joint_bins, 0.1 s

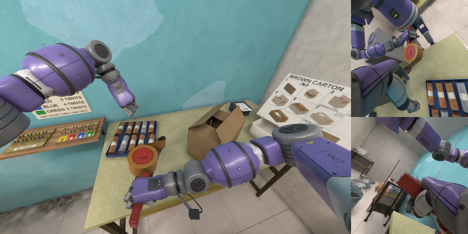R joints 77 41 -110 123 80 4 -22, 246 98 141, -3 63 -78, 5 78 63, 0, tips 12 47 118, 21 26 99, 6 35 75, -9 29 72. L joints 102 23 -78 56 109 -98 -122, 551 99 295, 39 -11 -91, 83 46 30, 42, tips 16 -8 124, 15 -86 125, 6 -44 75, -10 -40 66. Torso joints 527. Base. Camera 104 -16 577, 78 -15 -60, -19 -98 0

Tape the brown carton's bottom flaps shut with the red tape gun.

143 132 120 130 118 141 150 0 128 128 128 128 128 128 128 128 128 128 128 128 126 134 130 138 130 131 134 112 128 128 128 128 128 128 128 128 128 128 128 128 128 128 128 128
